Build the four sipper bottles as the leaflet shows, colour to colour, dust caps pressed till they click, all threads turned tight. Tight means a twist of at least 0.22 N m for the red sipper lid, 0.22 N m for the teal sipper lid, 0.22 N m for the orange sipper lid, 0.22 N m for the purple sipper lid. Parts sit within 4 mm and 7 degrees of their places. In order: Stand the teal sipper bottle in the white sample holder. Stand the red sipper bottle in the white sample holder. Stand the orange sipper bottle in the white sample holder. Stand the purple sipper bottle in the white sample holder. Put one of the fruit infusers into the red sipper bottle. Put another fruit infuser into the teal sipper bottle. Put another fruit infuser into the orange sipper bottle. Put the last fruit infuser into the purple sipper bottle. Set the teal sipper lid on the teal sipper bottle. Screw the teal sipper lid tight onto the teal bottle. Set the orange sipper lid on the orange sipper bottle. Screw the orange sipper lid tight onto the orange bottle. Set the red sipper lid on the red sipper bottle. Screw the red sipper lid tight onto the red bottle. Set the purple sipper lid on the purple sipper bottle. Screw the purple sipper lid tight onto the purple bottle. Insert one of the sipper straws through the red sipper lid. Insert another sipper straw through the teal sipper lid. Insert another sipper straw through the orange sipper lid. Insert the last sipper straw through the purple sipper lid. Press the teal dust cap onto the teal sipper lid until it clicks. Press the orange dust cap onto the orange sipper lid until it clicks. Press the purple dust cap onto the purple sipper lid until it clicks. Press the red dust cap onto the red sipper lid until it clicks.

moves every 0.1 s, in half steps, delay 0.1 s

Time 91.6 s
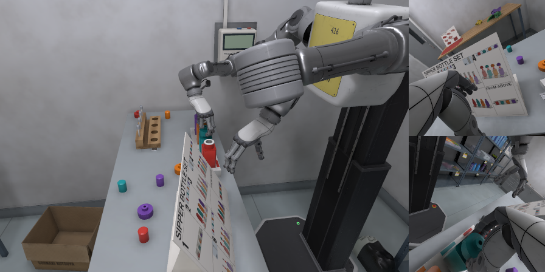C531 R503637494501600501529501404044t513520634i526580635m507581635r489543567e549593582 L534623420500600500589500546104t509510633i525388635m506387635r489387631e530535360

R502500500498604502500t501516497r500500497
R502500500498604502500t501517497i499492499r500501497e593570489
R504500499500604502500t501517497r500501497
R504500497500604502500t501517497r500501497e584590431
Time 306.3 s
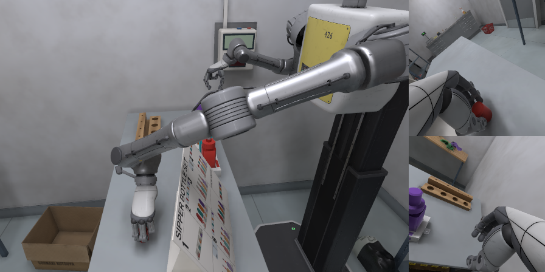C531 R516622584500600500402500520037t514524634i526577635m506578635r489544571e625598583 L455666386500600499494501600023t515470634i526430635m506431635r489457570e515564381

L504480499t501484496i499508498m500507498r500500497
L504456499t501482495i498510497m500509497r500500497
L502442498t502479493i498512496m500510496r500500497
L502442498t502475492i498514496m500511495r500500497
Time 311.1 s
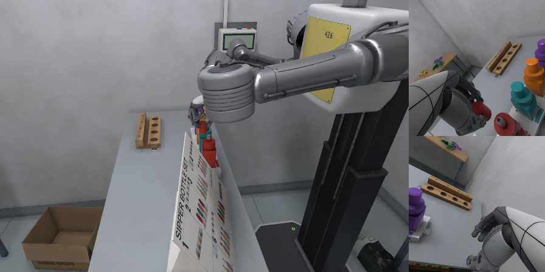C531 R516622584500600500402500520037t514524634i526577635m506578635r489544571e625598583 L504617469499600503594502466021t515468634i526430635m506432635r489453560e513548374

L524510509t501472490m500512495
Lt500480494i497511497m500509497
Lt500480494
Lt500480494
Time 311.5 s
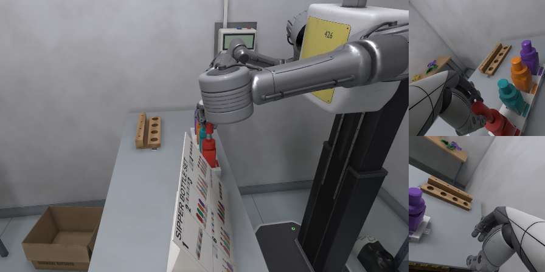C531 R516622584500600500402500520037t514524634i526577635m506578635r489544571e625598583 L507618471500600504593501464022t515469634i526430635m507432635r489453560e513550375

L502500500500502500500t500480493
L502506498498502500500t500480493
L500512498t500480494
L500518498t500480494m500509496
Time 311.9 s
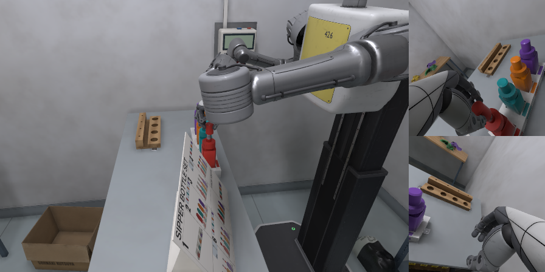C531 R516622584500600500402500520037t514524634i526577635m506578635r489544571e625598583 L507620471500600503593501463022t515469634i525430635m507432635r489453560e513550376

L502522498t500480494
L504524497t500480494
L504524497t500480494
L502524498t500480493
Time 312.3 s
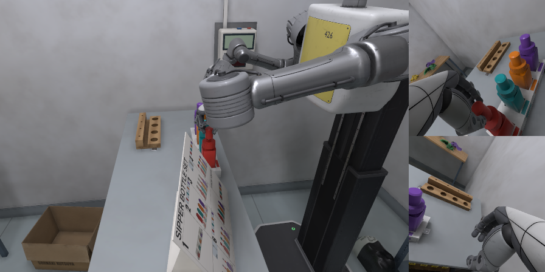C531 R516622584500600500402500520037t514524634i526577635m506578635r489544571e625598583 L507625471500600503593501463022t515469634i525430635m507432635r489453560e514554376

L502522498t500479493
L504526497t501474491i499512496
L502526500t501470490i499512496m499510496
Lt504467489i498513496m499512495
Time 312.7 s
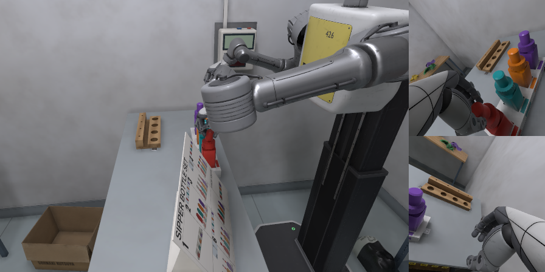C531 R516622584500600500402500520037t514524634i526577635m506578635r489544571e625598583 L507628471500600503593502463022t515470634i526432635m507433634r489453560e514556376

L500512500t502479494i498509497m500508497
L502498498t500498500i499504499m501503499
L504496497t499504500i500502499m501500499
Lt499504500
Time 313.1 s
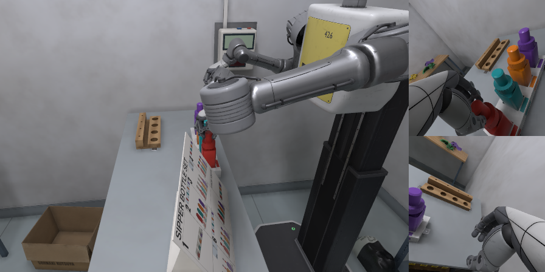C531 R516622584500600500402500520037t514524634i526577635m506578635r489544571e625598583 L506630471500600503593501463024t515471634i526430635m507432635r489453560e514556376

Lt500503500i499501499m500499499
Lt500502500i499500500
Lt499504500i499497500m500496500
Li500493500m500493501r500502504
Lt500502500i500494500m500493501r500501505
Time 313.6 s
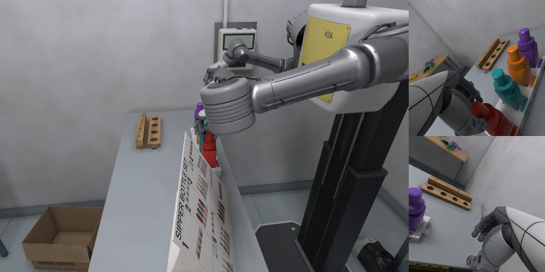C531 R516622584500600500402500520037t514524634i526577635m506578635r489544571e625598583 L507630471500600503593501463030t514476634i525429635m507429634r489453560e514556376

Lr500501506
Lt500499501r500501506
L501488496t500502500i500496500m500496500r500501505
L502462490t499505500i500493500m500493500r500502504
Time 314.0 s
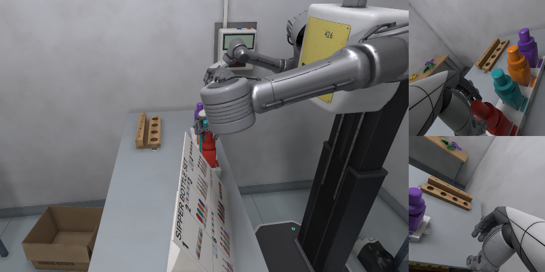C531 R516622584500600500402500520037t514524634i526577635m506578635r489544571e625598583 L507629471500600503593501463037t514477634i525424635m507423635r489455568e514556376

L506436471t499509500i500490501m500490501r500501503
L511424438t498510500i500489501m500489501
L517424409t498511500i500489500m500489500
L517424396i500493500e534438400
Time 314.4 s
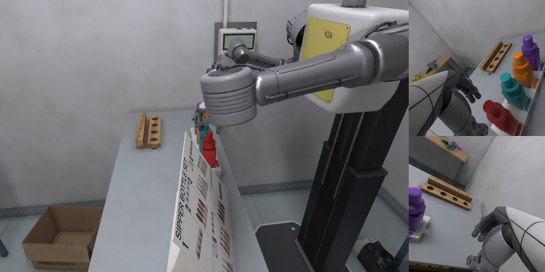C531 R516622584500600500402500520037t514524634i526577635m506578635r489544571e625598583 L508616461500600503593501463058t513486634i525412636m507412636r489456571e516543363

L516434403
L513448423t500501500
L510464448
L506482475
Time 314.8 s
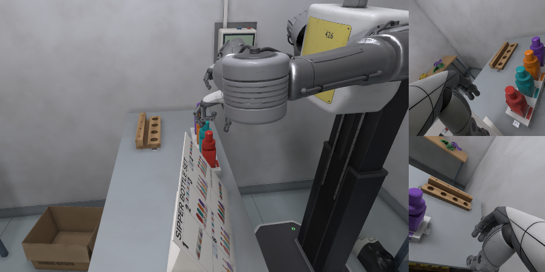C531 R516622584500600500402500520037t514524634i526577635m506578635r489544571e625598583 L511603443500600504593502463069t512492634i526406636m507406635r489456571e524533346

hold
hold
hold
hold
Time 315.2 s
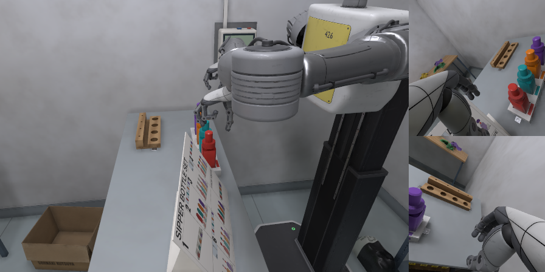C531 R516622584500600500402500520037t514524634i526577635m506578635r489544571e625598583 L511602441500600503593501463069t512492634i526406636m507406635r489456571e524533345

hold
hold
L502498498
hold
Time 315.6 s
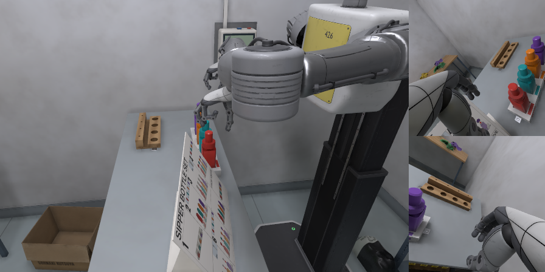C531 R516622584500600500402500520037t514524634i526577635m506578635r489544571e625598583 L511602441500600503593501463069t512492634i526406636m507406635r489456571e524532345

hold
hold
L504500497
hold
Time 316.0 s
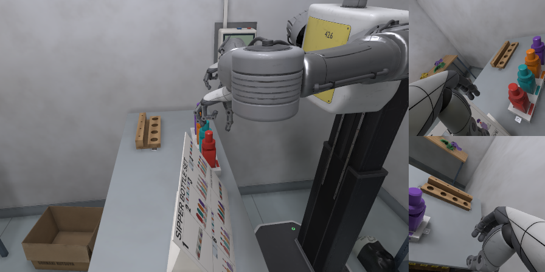C531 R516622584500600500402500520037t514524634i526577635m506578635r489544571e625598583 L511602441500600503593501463069t512492634i526406636m507406635r489456571e524532345

hold
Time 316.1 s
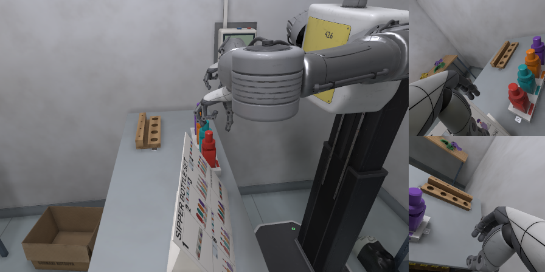C531 R516622584500600500402500520037t514524634i526577635m506578635r489544571e625598583 L511602441500600503593501463069t512492634i526406636m507406635r489456571e524533345

L502498498
done
